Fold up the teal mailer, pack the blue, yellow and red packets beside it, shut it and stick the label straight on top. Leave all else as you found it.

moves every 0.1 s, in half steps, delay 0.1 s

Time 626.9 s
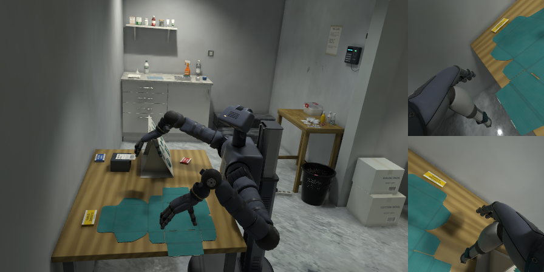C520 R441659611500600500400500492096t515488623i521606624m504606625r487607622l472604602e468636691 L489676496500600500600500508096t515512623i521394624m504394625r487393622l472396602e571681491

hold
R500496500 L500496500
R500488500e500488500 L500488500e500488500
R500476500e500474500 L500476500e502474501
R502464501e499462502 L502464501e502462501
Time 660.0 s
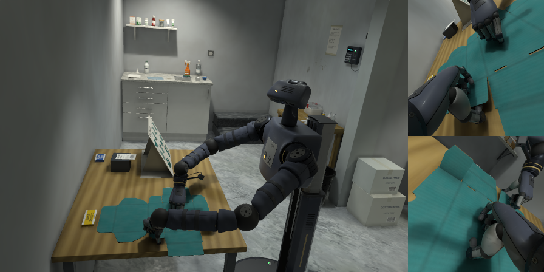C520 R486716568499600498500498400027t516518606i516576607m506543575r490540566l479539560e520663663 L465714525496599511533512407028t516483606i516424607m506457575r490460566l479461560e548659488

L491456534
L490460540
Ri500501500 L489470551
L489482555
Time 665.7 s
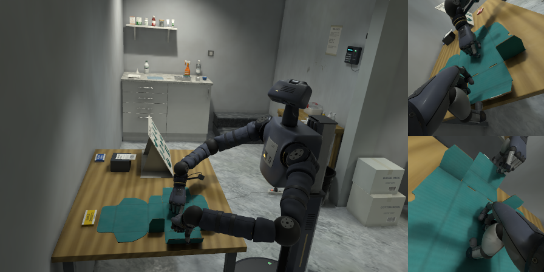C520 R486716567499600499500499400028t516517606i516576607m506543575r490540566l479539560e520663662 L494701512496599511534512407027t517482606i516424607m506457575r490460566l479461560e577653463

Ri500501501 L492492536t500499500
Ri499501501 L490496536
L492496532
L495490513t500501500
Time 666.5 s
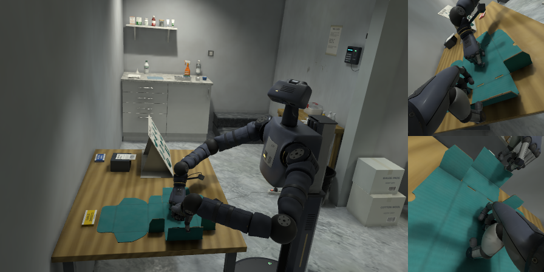C520 R486716567499600499500499400027t516518606i516576607m506543575r490540566l479539560e520663662 L493693519496599511534512407027t517482606i516424607m506457575r490460566l479461560e574652464

R499448515 L526470579491500495500e480484503
R500434550496500500500 L537474601487500495500
R508452591493500501500t501500499i500499499 L544474605487500495500
R519476610491500500500 L544496600490500497500
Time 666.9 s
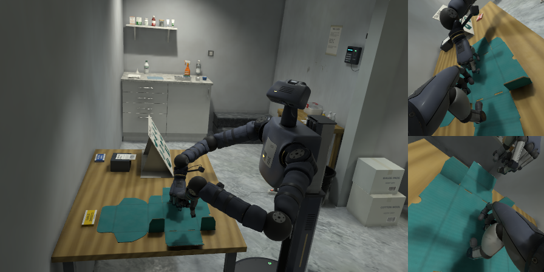C520 R487707574499600497500497400028t515518607i516577608m506543575r490540566l479539560e519660668 L499686535498600504534505406027t517482606i516424607m506457575r490460566l479461560e570649465

R527486607491500500500 L541522592
R540498599494498499500e556486600 L541546585
R557506594494498499500 L542558579
R564512593494500499500 L543566577
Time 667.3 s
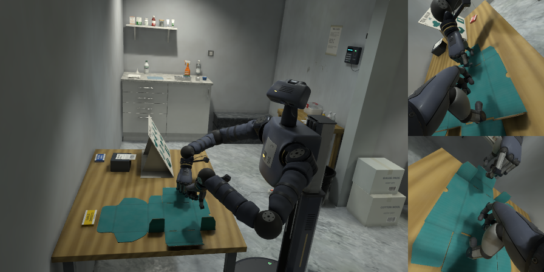C520 R494704596499600491500491400027t516518606i516576607m506543575r490540566l479539560e530658690 L508692555500600501534501406027t517482606i516424607m506457575r490460566l479461560e564652470

R563512590 L540570574
R541508558496500498500 L526584548
R516504522 L509598516502500501500
L499584497
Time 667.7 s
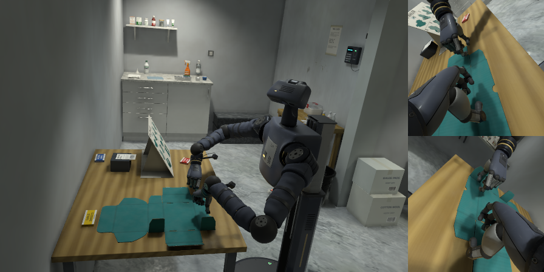C520 R505706612499599488500488401027t516518606i516576607m506543575r490540566l479539560e544654707 L515708568500600501534501406027t517482606i516424607m506457575r490460566l479461560e563662476

L498554495
L500524500
hold
L500516500t499501501
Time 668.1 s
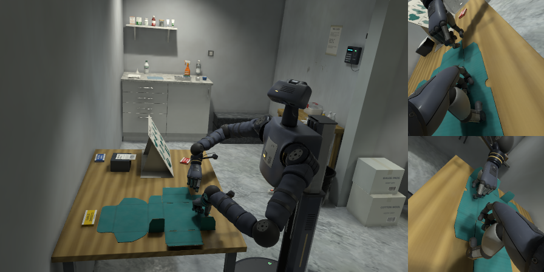C520 R505706611499599488500488401027t516518606i516576607m506543575r490540566l479539560e544654707 L514716567499600502535502406026t516482606i516424607m506457575r490460566l479461560e565666477

Lt500502501
hold
hold
hold
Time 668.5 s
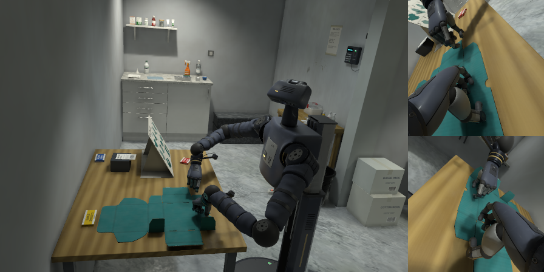C520 R505706612500599488500488401027t516518606i516576607m506543575r490540566l479539560e544654707 L514716567499600501535502406027t516482606i516424607m506457575r490460566l479461560e565666477

R496502500
Li500499501
hold
hold
R496524498
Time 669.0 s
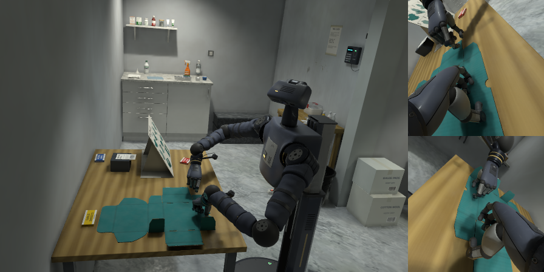C520 R504706612500599488500488401027t516518606i516576607m506543575r490540566l479539560e544654707 L514716567499600501534502406027t516482606i516424607m506457575r490460566l479461560e565666477

R497548496 L502516501t499502501
R500552496
R498540495
R500522491
